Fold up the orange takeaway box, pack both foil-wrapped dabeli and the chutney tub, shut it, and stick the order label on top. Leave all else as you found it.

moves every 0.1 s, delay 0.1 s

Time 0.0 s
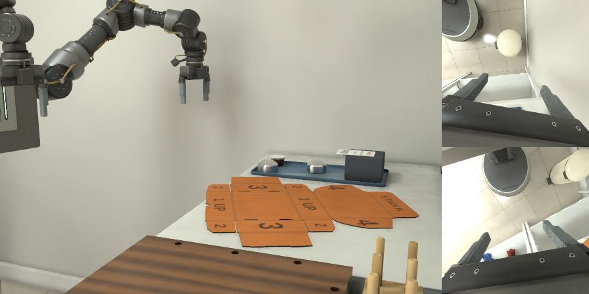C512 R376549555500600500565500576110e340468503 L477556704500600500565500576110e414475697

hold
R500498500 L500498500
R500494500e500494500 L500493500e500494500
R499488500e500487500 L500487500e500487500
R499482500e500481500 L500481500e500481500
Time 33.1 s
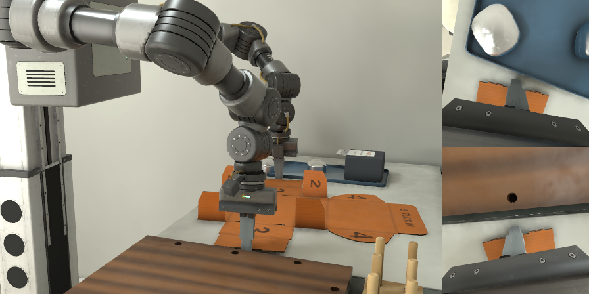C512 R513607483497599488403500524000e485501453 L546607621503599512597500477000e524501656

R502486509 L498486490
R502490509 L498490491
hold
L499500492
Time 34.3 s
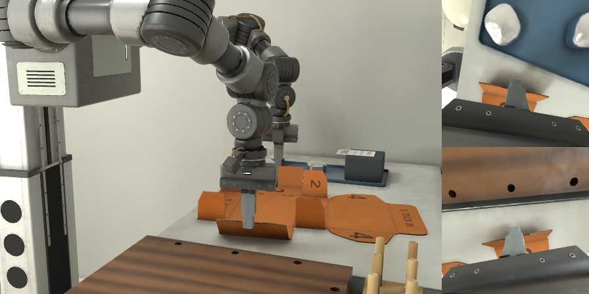C512 R514594490499600498403500524000e484493451 L544594614500600501597500477000e523493659

R508495529 L494495469
R507500527 L494500473
R499504499 L500504502
R492507468e487501475 L507507533
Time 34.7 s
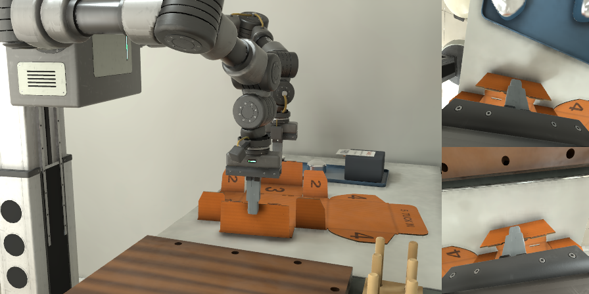C512 R517592500499600499403499523000e488493457 L542592603500600501597500477000e525493653

R489512456 L509513545
R490517460 L508518541e490506525
R494525475 L505524525
R499529492 L502528507
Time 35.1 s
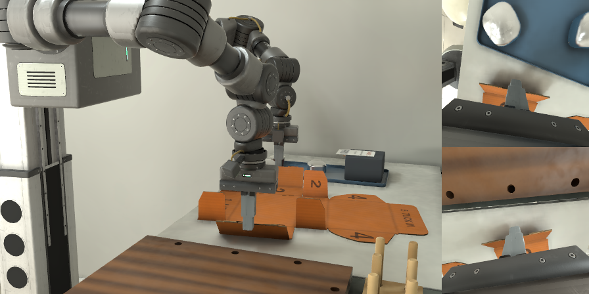C512 R513598484499600500403499524000e480497445 L545599620500600500597500477000e521496664

R503523509 L498523491
R505511521 L496512479
R506504530498499500500 L493504471502499499500
R506503534497500500500e518503532 L491502466503500499500
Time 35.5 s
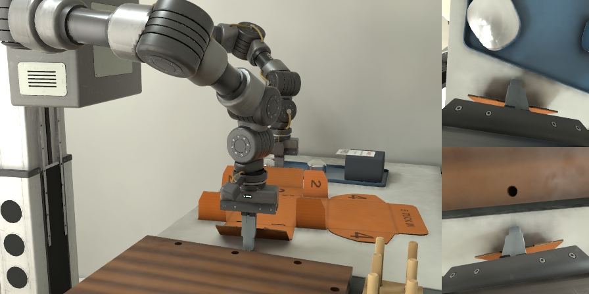C512 R514606489499600499403499523000e484502452 L545607615500600501597500477000e523502657

R507502529498500500500e516501530 L493502470
R506501523499500500500 L496502476501500500500
R504501516 L497502483
R502501511 L497502487
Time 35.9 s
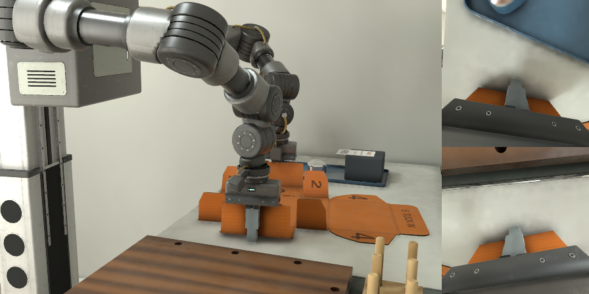C512 R517607499499600497403500523000e489503461 L542607605500600503597500477000e525503650

R502498507 L497500489
R502495508 L497496489
R502490509 L498491490
R502487510 L499487490
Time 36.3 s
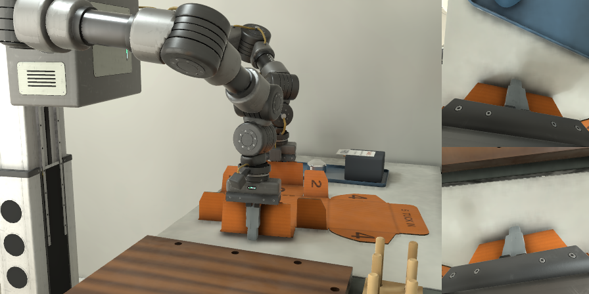C512 R517606500498600495403500524000e490503462 L541606604501600505597500478000e526502648

R502490509 L499491491
hold
hold
hold
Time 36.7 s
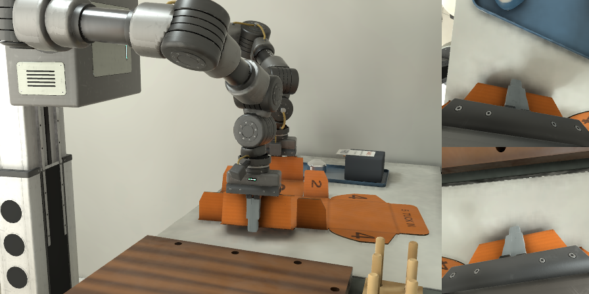C512 R517602501499600495403500524000e490500462 L541603603501600505597500477000e526500648

R502493510504499499500 L498492490496500501500
R503484514505499499500 L497483487495500501500
R504476516505500499500 L497476485
R504472517 L497472484e501480497
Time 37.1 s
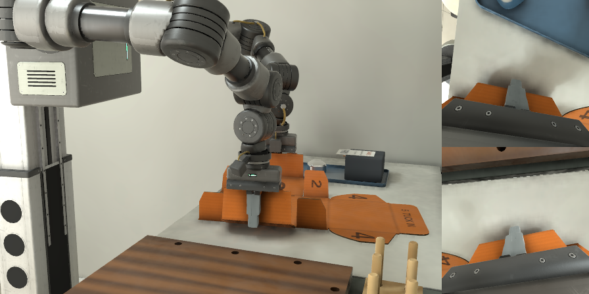C512 R518598503499600498403500523000e489496461 L541598601500600502597500478000e526497649

R505473521 L496473479e504481488
R507476528 L494476471e505485480
R507483534 L492483465e506489474
R508490535 L492490465
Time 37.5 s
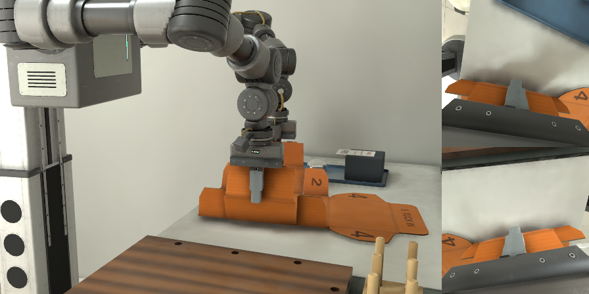C512 R520587514500600500403500523000e493491469 L538587590500600501597500477000e528490641

R508497533 L493497468
R506500524 L494500474
R501493504 L499492494
R496482485e495484486 L504482515499500500500
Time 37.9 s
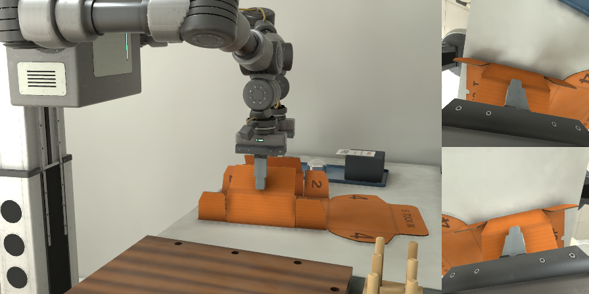C512 R523585526499600500403499523000e495490477 L536586578500600501597500477000e528490633

R493475471 L506476529
R491475466 L506475534
R492477468e487474472 L507477532e492473528
R494480473e488472480 L507480527e492473521
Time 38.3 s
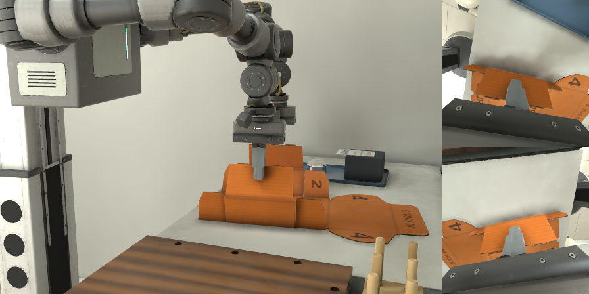C512 R521576515500600500403500523000e492484467 L538577589500600500597500477000e527484644

R496488484 L504488516e495485512
hold
hold
hold
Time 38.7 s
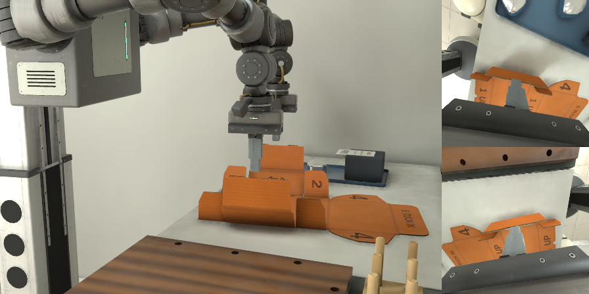C512 R518571508500600501403500523000e488476461 L540571596500600500597500477000e525477650

L500500500
hold
R499500499
R500500498
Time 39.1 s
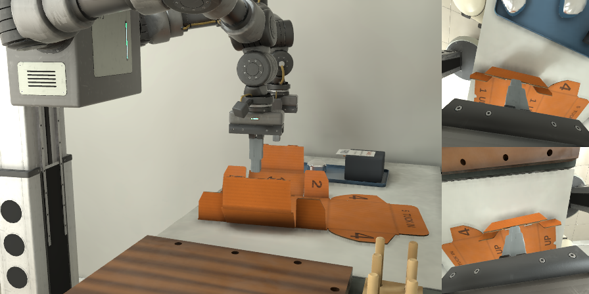C512 R519571508500600500403500523000e488476461 L540571596500600500597500477000e525477649

hold
hold
hold
R496501504500500500540 L497502487497500501540
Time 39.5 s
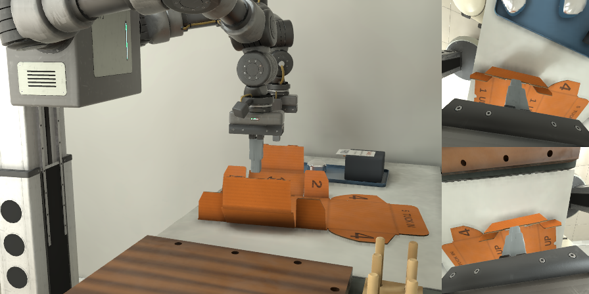C512 R519571507500600500403500523000e488476461 L540571596500600500597500477000e525477649

R492502507501500500540 L494505472494501502540
R489504509501500500540 L493508462492501502540
R487505511502500499540 L492509456491500502540
R485505513502500499540 L491510454490500502540
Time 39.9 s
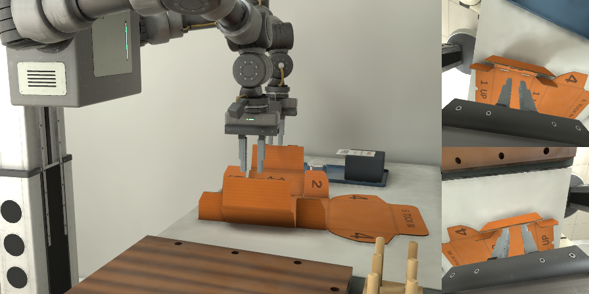C512 R516572510500600501403500523032e488477461 L538573586497600492597501476023e526480646

R484505514502500500534 L490510453489500502540e504515482
R483506516502500500500 L490512454489500502540
R483506516503500500500 L491514457490500502500
R483506515503500499500 L492519459492500502500
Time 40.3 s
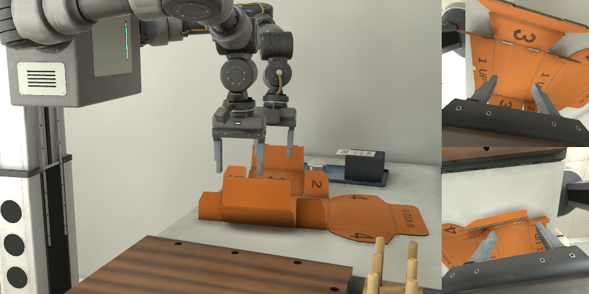C512 R508575517501600505403500523081e489481461 L533579563494597476597500476088e528490635

R483507514502501499500 L492524460494501501500
R484509514502501500500 L492531464
R485511513502500500500 L493534469498500500500
R487515511502500500500e503511505 L493533474e497522472
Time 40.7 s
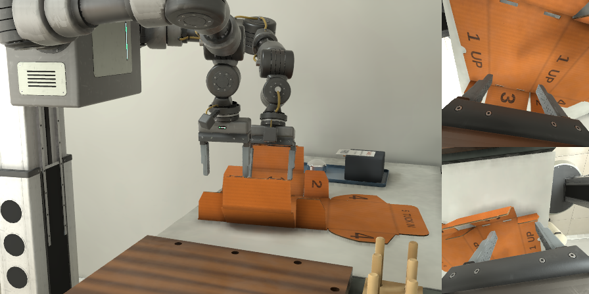C512 R501578523502600508403500524081e490485463 L530590547492595469597501475092e528502623

R488518509 L495530480e496519476
R491519507501500500500 L497522489
R493520505 L499516497
R495522503 L500511500
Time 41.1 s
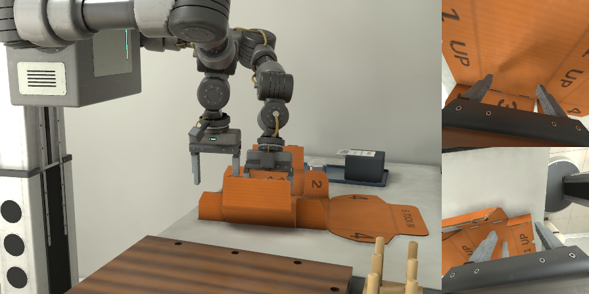C512 R496586527502600510403499524081e492492466 L528602539492594468597500476092e527509616

R497522502 L500509501
R497521500 L500508500
R497519499 L500507500
R498516500 L499509500
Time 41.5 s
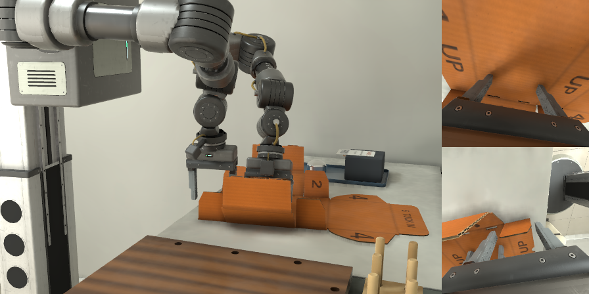C512 R495596527502600510403499524081e491500466 L528605540492594468597500476092e526511616

R500512500 L499512500
R507504498
R512497497 L499513500
R510496497
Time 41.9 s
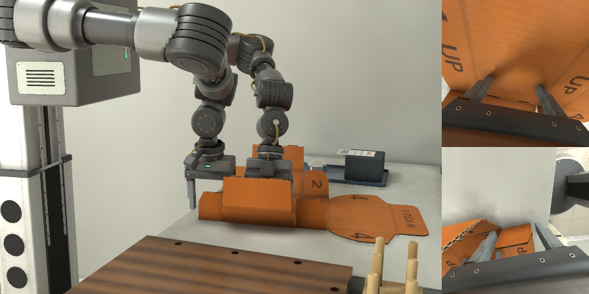C512 R495599527502600510403500524081e491502466 L528605540492594468597500476092e526511616

hold
hold
hold
R509493498
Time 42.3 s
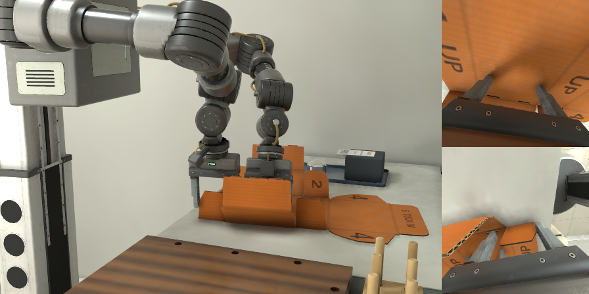C512 R497598527502600510403499524081e491501466 L528605540492594468597500476092e526511616

R515485496
R521482495e501481499
R526483494500500499500e501481500
R531487493
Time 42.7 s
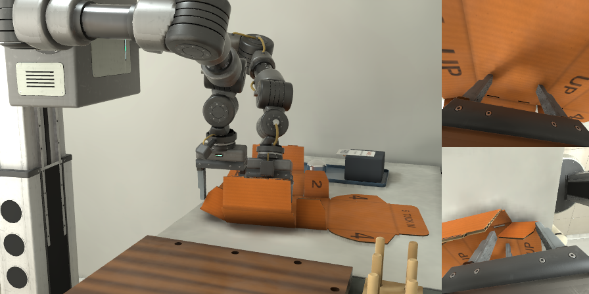C512 R503591525501599510403499524082e491494465 L528605540492594468597500476092e526511616

R534492493
R534498494 L499513501
R533503496
R529508496
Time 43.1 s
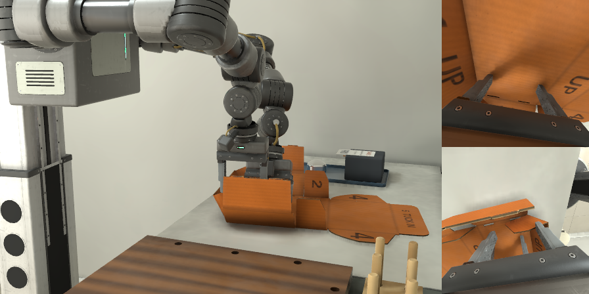C512 R514588523501599510403498524081e492492466 L528605539492594468597500476092e526511616

R523510497 L499509501
R514508498 L499491500
L499470501
L496452501e506467509
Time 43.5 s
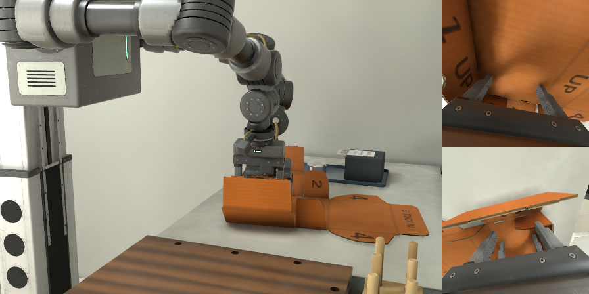C512 R522590522501599511403498524081e493493469 L528600539492594468597500476092e527507617

L488451503e505465509
L476468505501500501500
L469490508501500502500
L478516506501500503500
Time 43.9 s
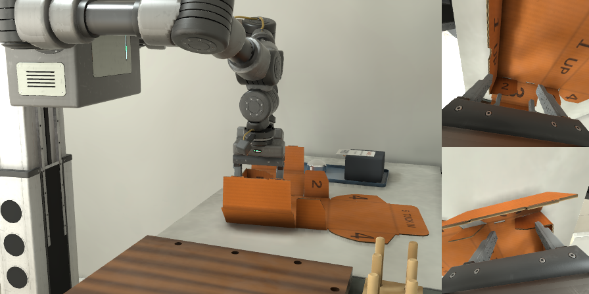C512 R522590522501599510403499524081e493493469 L519586542491595469597501476092e528498621

L491534502500501503500
L499540500500501503500
L503535500
L505525499500500501500
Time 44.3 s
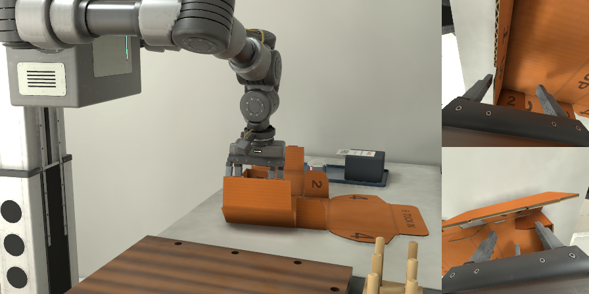C512 R522590522501599510403499524081e493493469 L517601542487594469597505475092e527509620

L506515499e498507495
L505510499
L503509499
L501510499
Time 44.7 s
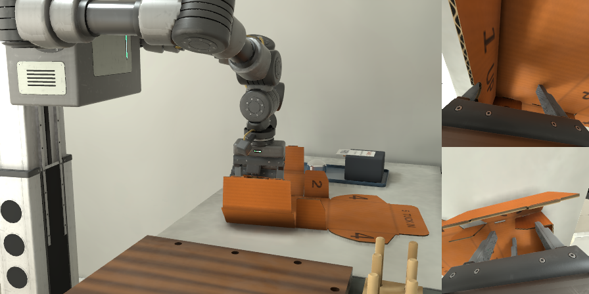C512 R522590522502599510403499524080e493493469 L519605542487594469597505475092e526511619

L501513499
R501504499
hold
hold
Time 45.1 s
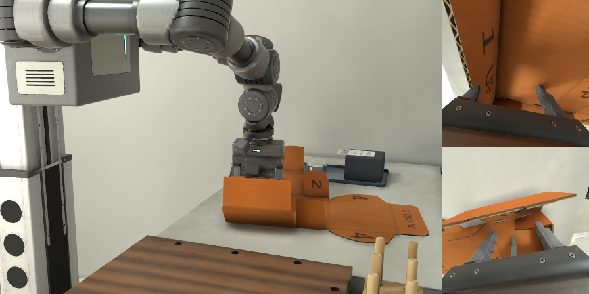C512 R522590523502599510403500524080e493493469 L519605542490594468597502476091e526512619

R509494497 L501512499502501504500
R519486494
R533488490500500498500e502486506
R543496487500500498500
